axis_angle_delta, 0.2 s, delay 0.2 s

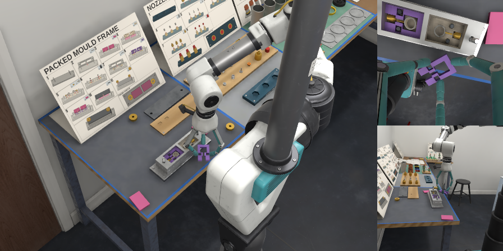R 348 -230 853, 2 -2 -100, -28 -96 1, 43, tips 0 -26 199, 24 15 199, -24 15 199. Base. Camera -283 517 2182, 43 -46 -78, -72 -69 1

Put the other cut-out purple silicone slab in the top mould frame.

position: 1.1 0.2 2.0; rotation: -0.03 -0.06 1.00 39.7; gripper: 2.8; thumb: 0.0 0.6 -0.2; index: -0.7 -0.4 -0.2; middle: 0.9 -0.6 -0.3
base: 0.0 0.0 0.0
